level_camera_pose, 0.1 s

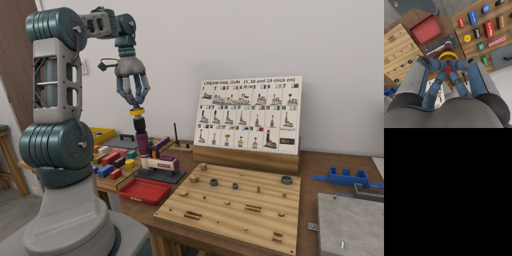R -232 144 836, -1 100 -1, 15 1 99, 16, tips 0 -17 157, 18 0 156, 0 18 157, -17 0 157. Base. Camera 446, -3 31 95, 99 11 0
R442536459499600499515501599016t500500500i500500500m500500500r500500500 B500500500

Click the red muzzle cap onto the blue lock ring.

R442536459499600499515501599001t500511494i483500491m500482491r518500490
